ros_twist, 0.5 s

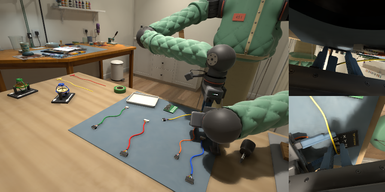R 777 17 33, 0 -2 -100, -90 -43 1, 16. L 788 14 14, -79 -38 -47, 43 -90 0, 44. Camera 1342 119 338, -75 -50 -43, -58 81 6

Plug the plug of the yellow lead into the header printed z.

right_twist: {linear: {x: -0.001, y: -0.001, z: 0.006}, angular: {x: 0.04, y: -0.01, z: 0.00}}
right_gripper: {position: 0.000}
left_twist: {linear: {x: 0.000, y: 0.000, z: 0.000}, angular: {x: 0.00, y: 0.00, z: 0.00}}
left_gripper: {position: 0.034}
